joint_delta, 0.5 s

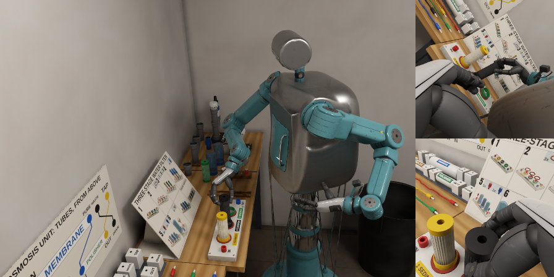R joints 48 22 -87 111 5 -64 109, 382 73 147, 0 55 -83, 100 0 -1, 34, tips 15 22 124, 24 71 125, 6 72 125. L joints -67 -13 37 121 118 -82 -12, 63 203 218, 24 -97 3, -91 -22 34, 96, tips 15 12 123, 21 -106 124, 4 -106 125. Torso joints 419. Base. Camera 556 1287 1017, -10 -90 -42, -98 15 -9

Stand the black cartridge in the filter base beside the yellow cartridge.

R487492494486478505502486t502526492i498487497m500487496 Lt500500500 B500500500
